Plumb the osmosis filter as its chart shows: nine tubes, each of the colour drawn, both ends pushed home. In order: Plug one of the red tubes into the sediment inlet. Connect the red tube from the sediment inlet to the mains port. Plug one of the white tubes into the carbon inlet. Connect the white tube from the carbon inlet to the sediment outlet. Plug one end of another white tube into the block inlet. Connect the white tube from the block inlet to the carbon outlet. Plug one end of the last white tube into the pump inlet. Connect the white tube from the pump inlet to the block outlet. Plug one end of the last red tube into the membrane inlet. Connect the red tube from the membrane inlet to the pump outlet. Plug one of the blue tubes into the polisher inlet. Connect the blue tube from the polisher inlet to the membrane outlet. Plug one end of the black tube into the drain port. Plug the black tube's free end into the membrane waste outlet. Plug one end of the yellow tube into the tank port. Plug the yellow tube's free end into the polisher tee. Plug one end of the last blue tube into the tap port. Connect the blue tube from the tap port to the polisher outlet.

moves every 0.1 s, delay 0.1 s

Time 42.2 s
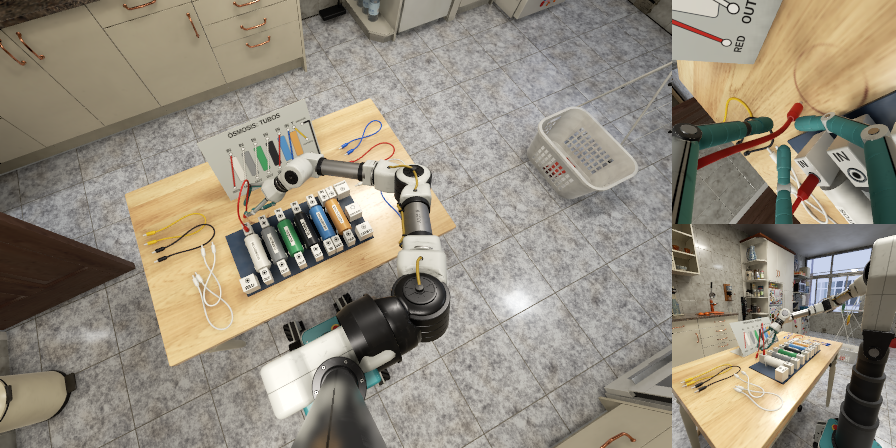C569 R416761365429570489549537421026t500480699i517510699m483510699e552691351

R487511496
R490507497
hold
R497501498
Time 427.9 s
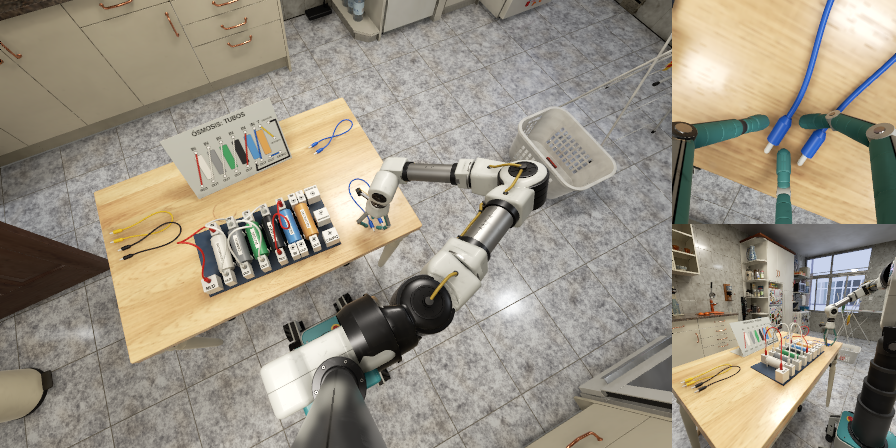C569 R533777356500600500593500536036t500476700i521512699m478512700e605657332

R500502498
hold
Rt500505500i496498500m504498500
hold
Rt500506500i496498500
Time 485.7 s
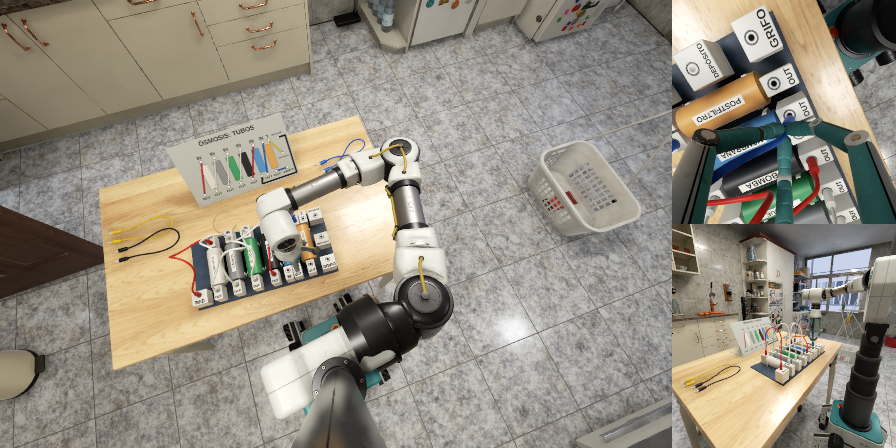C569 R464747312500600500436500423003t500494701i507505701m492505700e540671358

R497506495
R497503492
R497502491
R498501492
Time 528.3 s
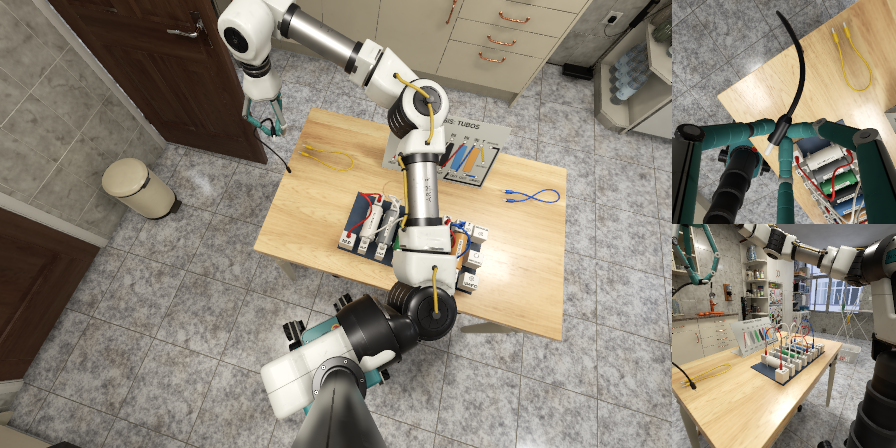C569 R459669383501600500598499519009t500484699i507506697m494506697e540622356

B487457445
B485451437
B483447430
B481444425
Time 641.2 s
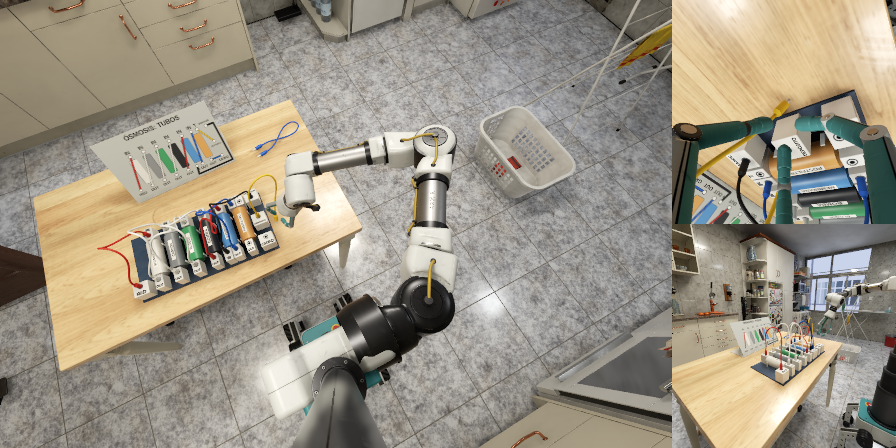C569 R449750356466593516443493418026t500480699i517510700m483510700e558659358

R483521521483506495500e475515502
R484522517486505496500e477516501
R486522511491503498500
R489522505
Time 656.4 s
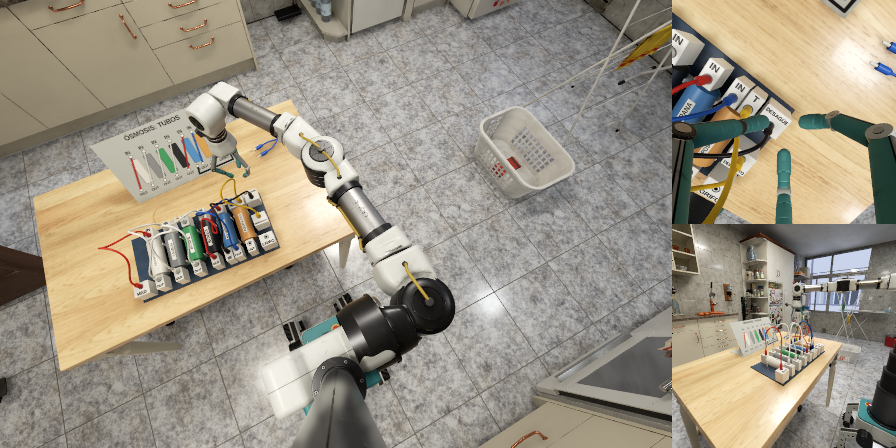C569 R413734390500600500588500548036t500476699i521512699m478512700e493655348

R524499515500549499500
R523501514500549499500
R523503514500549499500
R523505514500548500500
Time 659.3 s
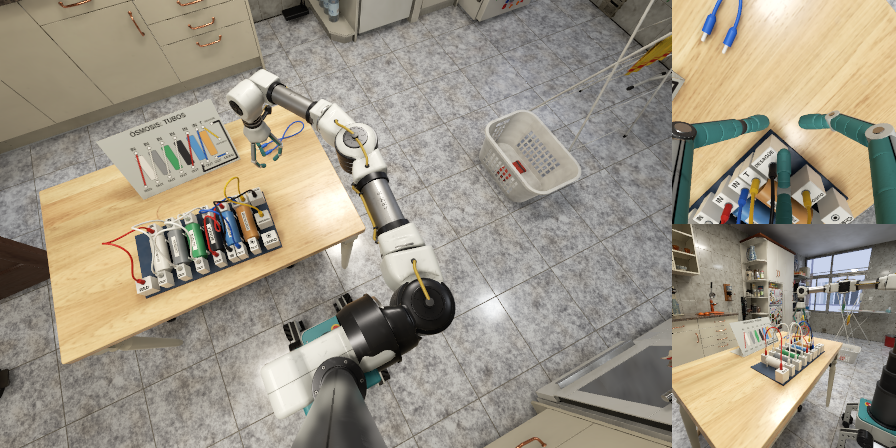C569 R438737404500600500558500419036t500476699i521512699m478512700e513655356

R518498503500503500500 B501499513
R520499503500503500500 B501499514
R521499504500504500500 B501499515
R523499504500504500500 B501499517
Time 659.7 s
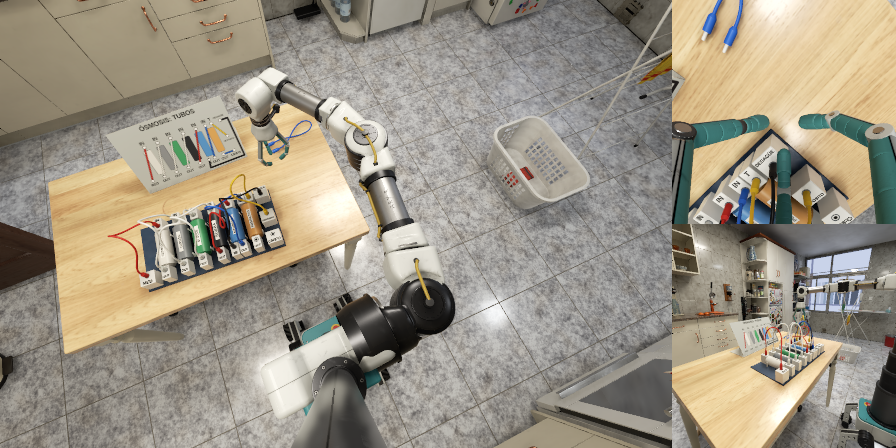C569 R443737406500600500556500417036t500476699i521512699m478512700e518654357

R525498504500505500500 B501499518
R527498504500505500500 B501499519
R529498504500505500500 B501498520
R529499504500505500500 B501498521
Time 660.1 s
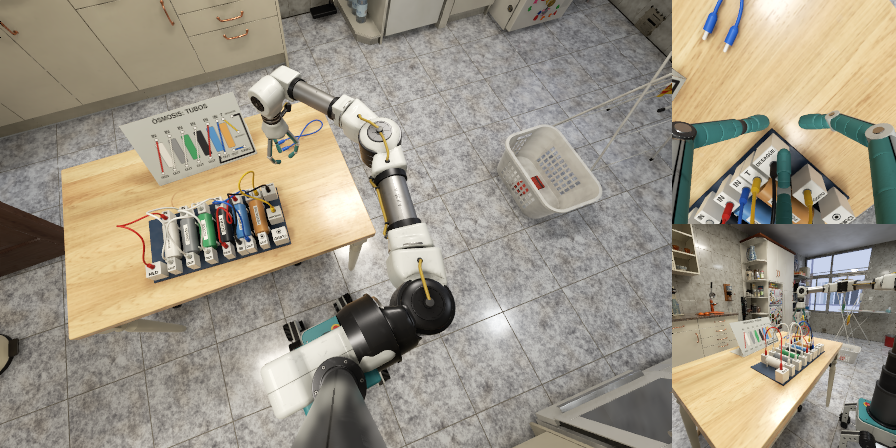C569 R451737408500600500551500414036t500476699i521512699m478512700e526654358

R531499504500505500500 B502498521
R532499503500506500500 B502498522
R533499503500506500500 B502498523
R535498502500506500500 B501498524
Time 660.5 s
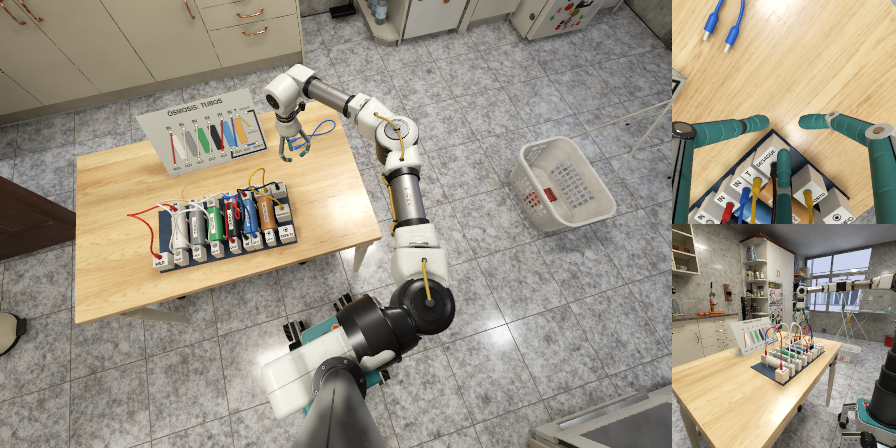C569 R462737409500600500545500411036t500476699i521512699m478512700e536653359

R536498502500506500500 B501498524
R536498501500506499500 B501498525
R536499500500506499500 B502498525
R536499500500506499500 B502498525
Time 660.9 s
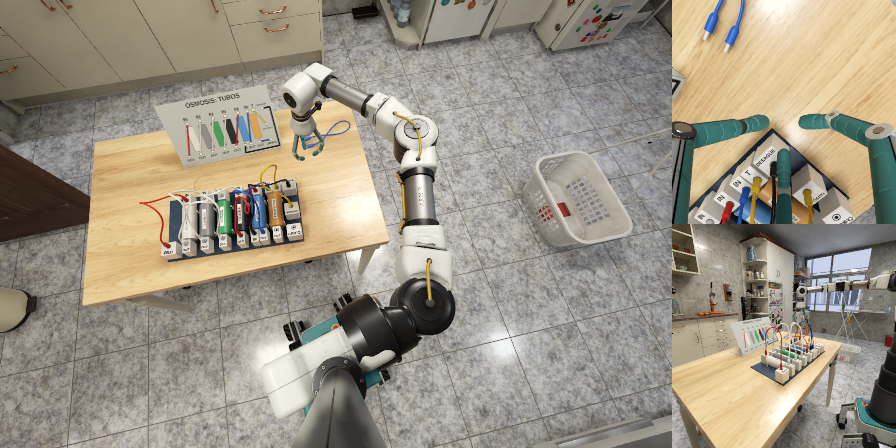C569 R475737410500600500538500408036t500476699i521512699m478512700e548653359

R537499499500506500500 B502498525
R538499499500507500500 B502498526
R538498498500507500500 B502498526
R537499497500507500500 B502498525
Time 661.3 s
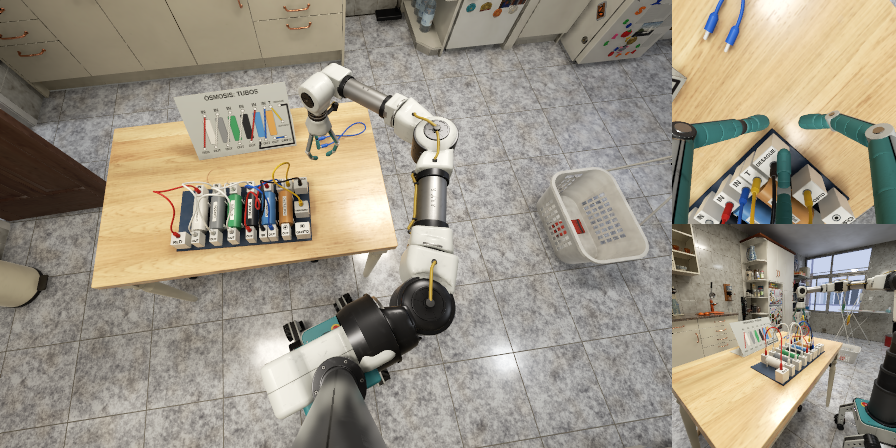C569 R486737411500600500532500405036t500476699i521512699m478512700e557652357

R537498496500506500500 B502498525
R536498495500506500500 B501498525
R536498495500506500500 B501499525
R535499495500506500500 B502499524
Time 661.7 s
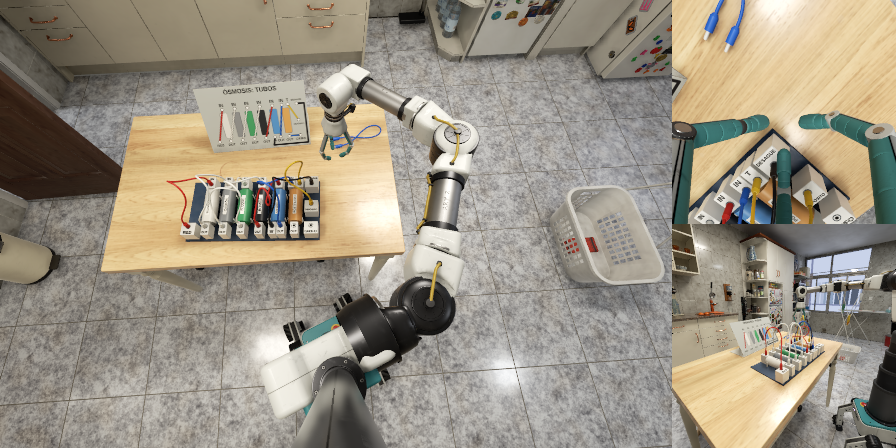C569 R498737410500600500525500403036t500476699i521512699m478512700e568652354

R534499495500506500500 B502498523
R533499494499506500500 B501498523
R533498493499506500500 B501498522
R532498492500505499500e522497490 B502498521
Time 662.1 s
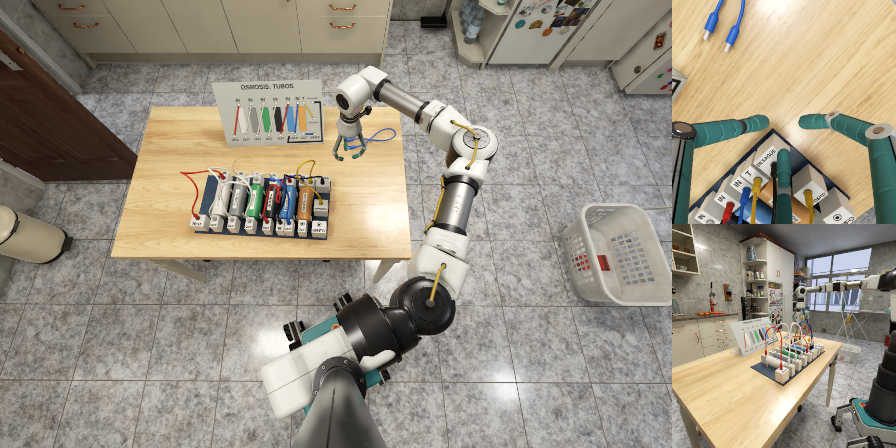C569 R510737408499600500518500402036t500476699i521512699m478512700e578652350

R529498493500505499500 B502498520
R528499493500505500500 B501499520
R526499492500505500500 B501499519
R525498492500504500500 B501499517
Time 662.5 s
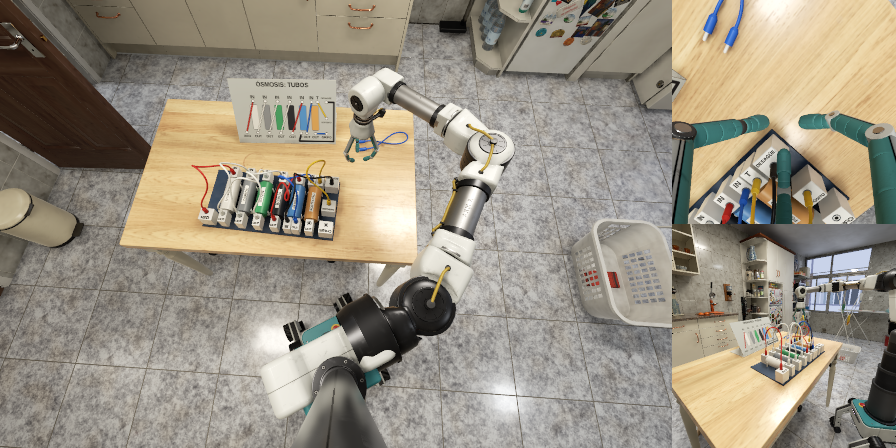C569 R520737406500600500512500401036t500476699i521512699m478512700e585651346

R523498493500504500500 B501498516
R522499493500504500500 B501498515
R520499493500504500500 B501499514
R519499493 B501499513
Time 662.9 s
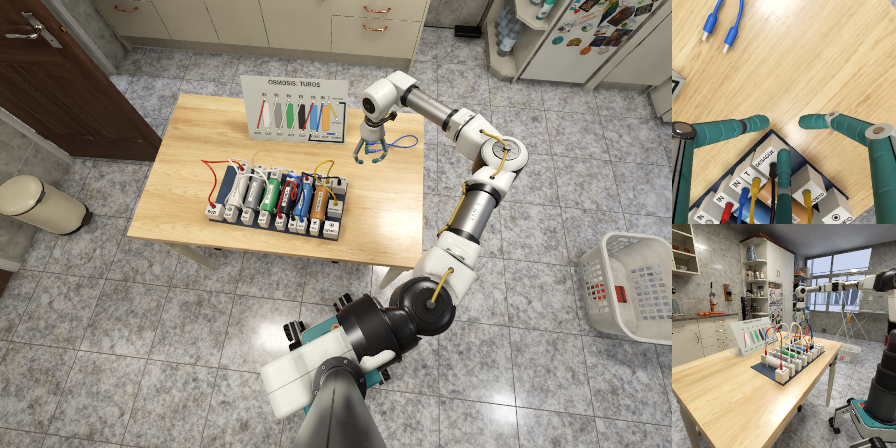C569 R528737404500600500507500400036t500476699i521512699m478512700e592651343

R515498493500503500500 B501499511
R513498494 B501499510
R512498495500502500500 B500500508
R510498496500502500500 B500500507
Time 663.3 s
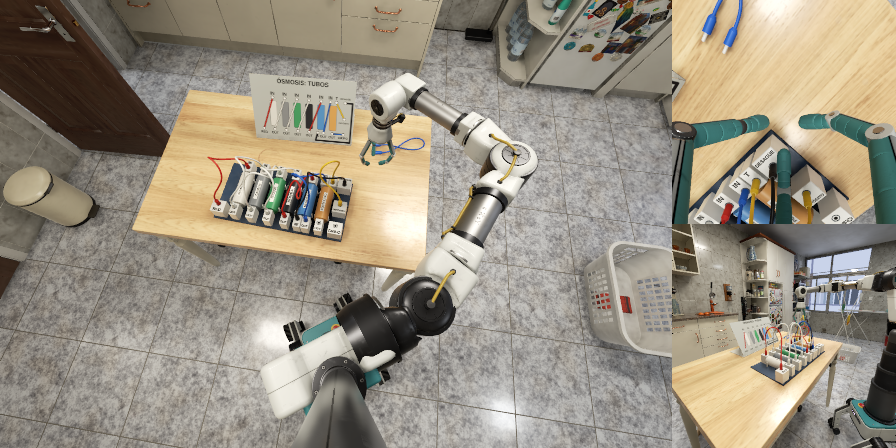C569 R534737402500600500504500400036t500476699i521512699m478512700e596652339

R507498496 B500500505
R505498496 B501499504
R503499497500501499500
hold
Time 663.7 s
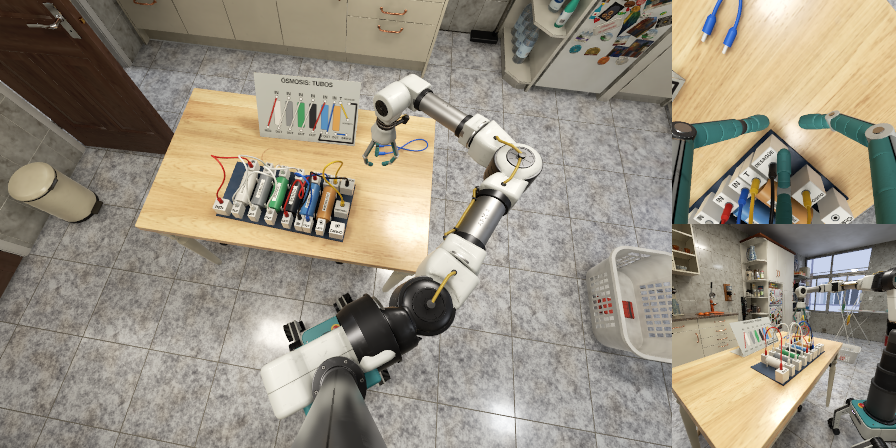C569 R536737402500600500502500400036t500476699i521512699m478512700e598652338

hold
R500498498500500500500
hold
hold
hold
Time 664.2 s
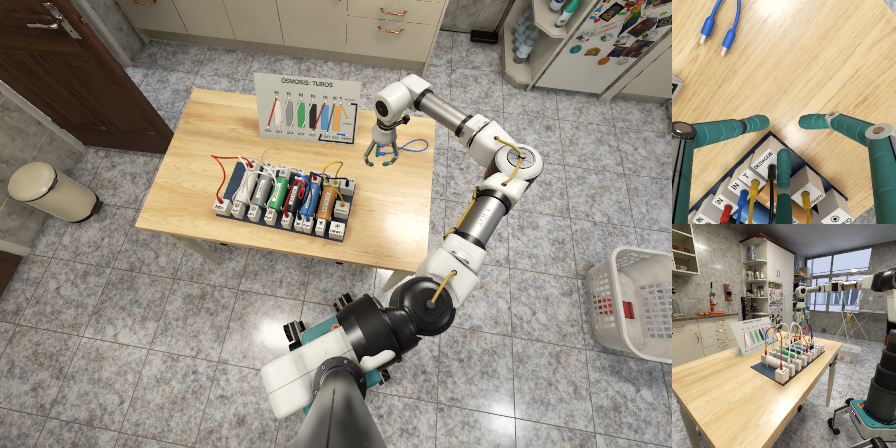C569 R536737402500600500502500400036t500476699i521512699m478512700e598652338

R500499500
R504504510
R509510522
R514517535
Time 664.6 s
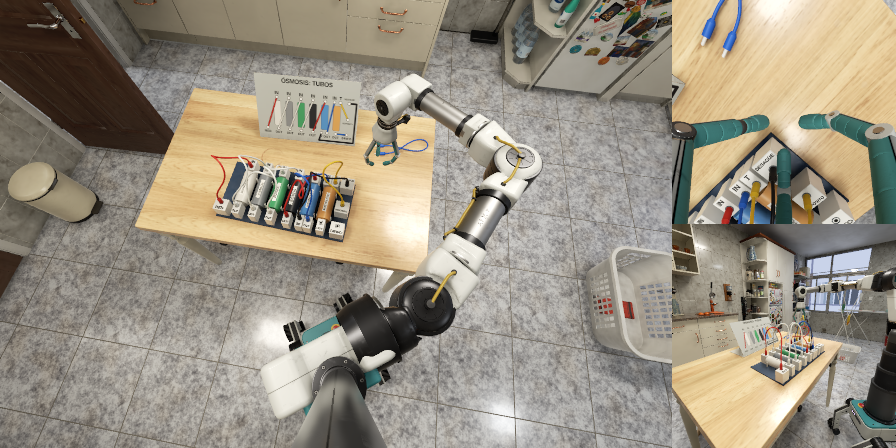C569 R537738404500600500502500400036t500476699i521512699m478512700e598652339

R517522544
R519527549
R518531549
R515535544
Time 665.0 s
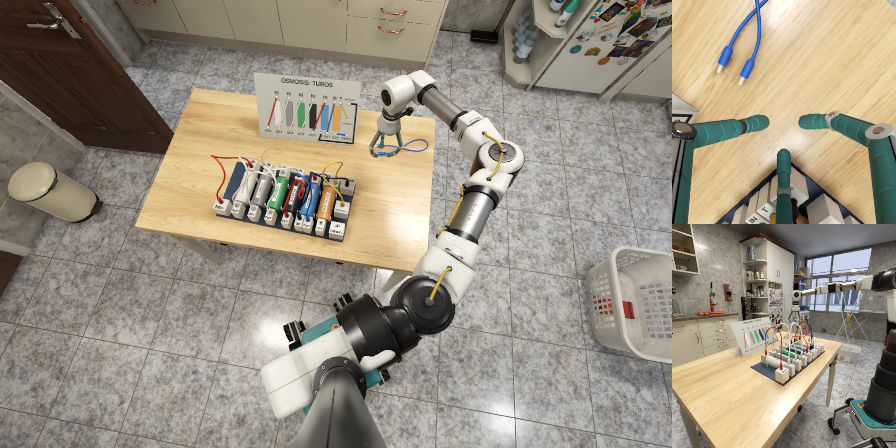C569 R543746418500600499502499400036t500476699i521512699m478512700e591655343

R511538538
R506537530
R503534523
R501527515
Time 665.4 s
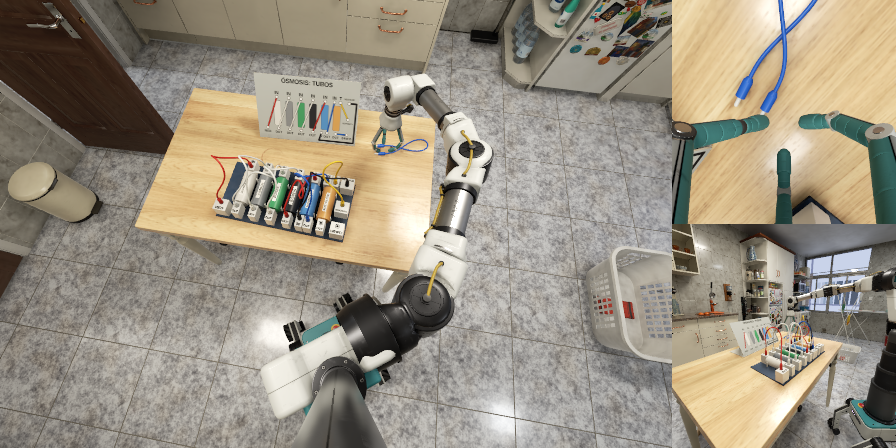C569 R547759431500600499502499400036t500476699i521512699m478512700e579662349

R501519509
R500510504
hold
hold
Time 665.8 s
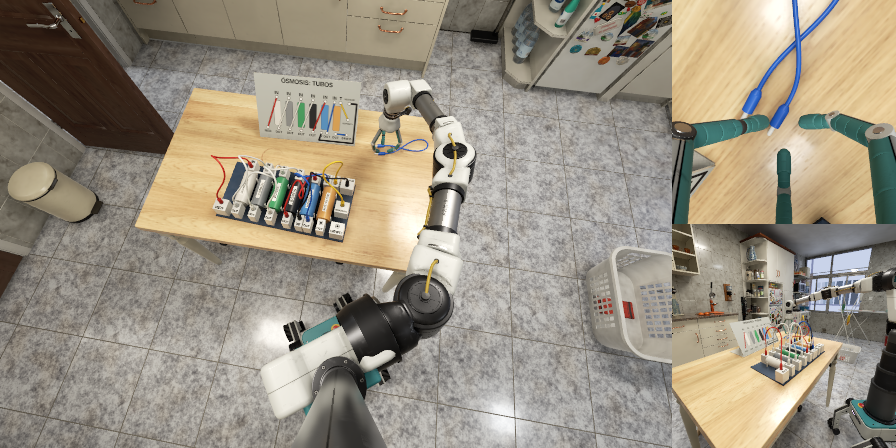C569 R547766435500600500502500400036t500476699i521512699m478512700e572667352

hold
hold
hold
R499497498
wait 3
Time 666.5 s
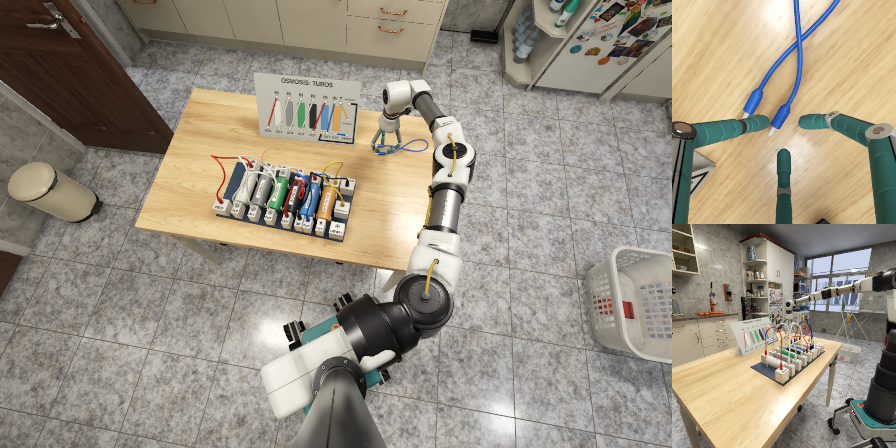C569 R547766435500600500502500400036t500476699i521512699m478512700e572667352

R500505498
R500513498
R500521497
R500523498
R500521497
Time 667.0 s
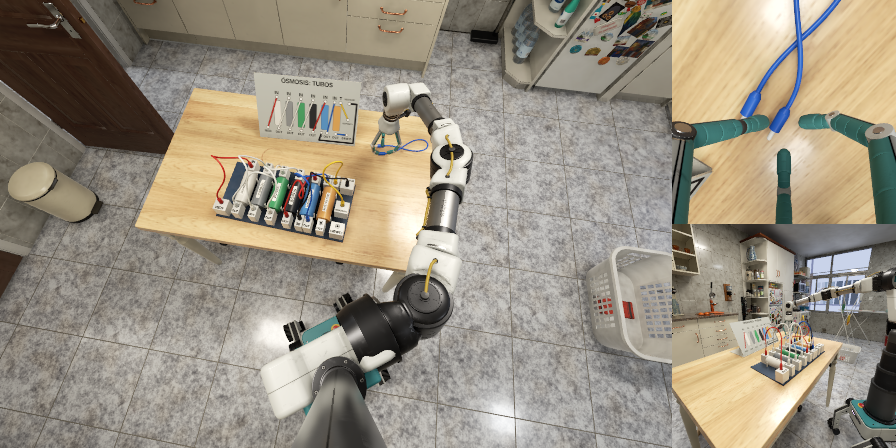C569 R547770435500600500502500400036t500476699i521512699m478512700e570669352

R500516498
R499511498
R499507498
R500503498
